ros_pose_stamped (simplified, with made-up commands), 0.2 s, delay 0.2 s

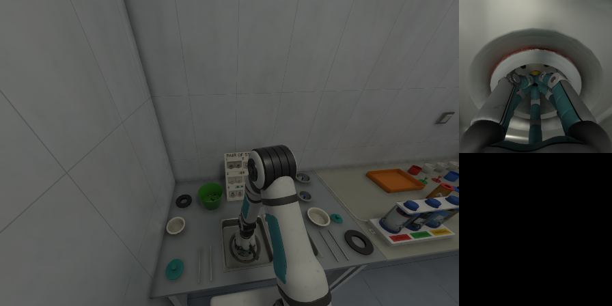R 405 47 755, 0 0 -100, 60 80 0, 9, tips 0 -13 147, 12 -5 147, 7 10 147, -8 10 147, -12 -4 147. Base. Camera 29 175 1649, 82 -10 -57, -13 -99 0
pose: {position: {x: 0.4046, y: 0.0473, z: 0.7550}, orientation: {x: 0.317, y: 0.948, z: 0.001, w: 0.002}}
gripper: {position: 0.0094}
thumb: {thumb_x: 0.0000, thumb_y: -0.0131, thumb_z: 0.1470}
index: {index_x: 0.0116, index_y: -0.0047, index_z: 0.1471}
middle: {middle_x: 0.0074, middle_y: 0.0096, middle_z: 0.1472}
ring: {ring_x: -0.0077, ring_y: 0.0103, ring_z: 0.1471}
little: {little_x: -0.0124, little_y: -0.0042, little_z: 0.1473}
base: {forward: 0.0000, left: 0.0000, turn_left: 0.000}

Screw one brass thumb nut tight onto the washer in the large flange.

pose: {position: {x: 0.4028, y: 0.0481, z: 0.7489}, orientation: {x: 0.684, y: 0.730, z: 0.001, w: -0.001}}
gripper: {position: 0.0092}
thumb: {thumb_x: 0.0000, thumb_y: -0.0120, thumb_z: 0.1466}
index: {index_x: 0.0116, index_y: -0.0031, index_z: 0.1469}
middle: {middle_x: 0.0067, middle_y: 0.0104, middle_z: 0.1475}
ring: {ring_x: -0.0080, ring_y: 0.0100, ring_z: 0.1472}
little: {little_x: -0.0104, little_y: -0.0032, little_z: 0.1463}
